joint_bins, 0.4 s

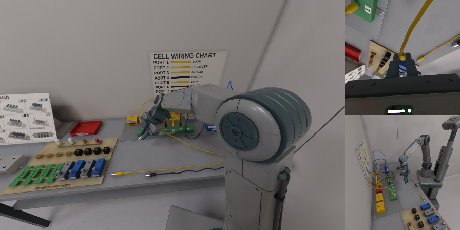R joints -31 16 13 104 33 52 58, 363 421 135, -18 50 -85, -59 -74 -32, 13. Torso joints 374. Base. Head 14 37. Camera 7 172 579, 77 20 -61, 25 -97 0

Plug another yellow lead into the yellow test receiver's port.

116 139 124 84 81 146 124 0 128 128 128 128 128 128
